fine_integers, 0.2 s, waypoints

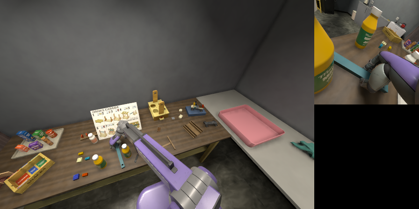R 535 341 17, -17 -4 -98, -20 98 0, 20, tips 15 29 122, 24 64 123, 7 64 122, -8 30 75, -17 31 66. Base. Camera 35 146 897, 70 -23 -67, -31 -95 0
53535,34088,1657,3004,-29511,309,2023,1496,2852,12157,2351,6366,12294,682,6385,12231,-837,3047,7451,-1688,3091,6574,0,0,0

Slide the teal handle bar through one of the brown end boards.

53564,34075,2253,3007,-29514,314,523,1691,4534,11658,2264,5473,12083,542,5590,11933,-843,2978,7125,-1587,2999,6165,1,-13,0
